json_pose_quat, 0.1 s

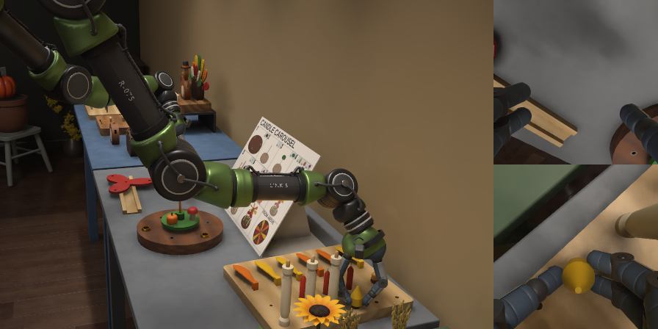R 494 -586 49, -22 -11 -97, -45 89 0, 19, tips 0 -18 145, 12 18 147, -12 18 146. L 665 190 129, -13 -3 -99, 5 -100 3, 75, tips 0 47 145, 12 -46 147, -12 -45 147. Base. Camera -458 -1070 685, 72 61 -32, 65 -76 3
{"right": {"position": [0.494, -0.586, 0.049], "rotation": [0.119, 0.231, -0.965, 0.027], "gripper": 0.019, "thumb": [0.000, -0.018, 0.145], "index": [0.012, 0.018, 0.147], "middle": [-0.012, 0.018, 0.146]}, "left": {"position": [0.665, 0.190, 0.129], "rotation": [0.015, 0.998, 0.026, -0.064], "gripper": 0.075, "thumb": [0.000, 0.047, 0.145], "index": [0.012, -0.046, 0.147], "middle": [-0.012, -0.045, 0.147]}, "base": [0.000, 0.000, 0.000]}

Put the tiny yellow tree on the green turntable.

{"right": {"position": [0.494, -0.587, 0.049], "gripper": 0.004, "thumb": [0.000, -0.014, 0.144], "index": [0.012, 0.014, 0.145], "middle": [-0.012, 0.013, 0.145]}, "left": {"position": [0.665, 0.189, 0.129], "gripper": 0.076}}
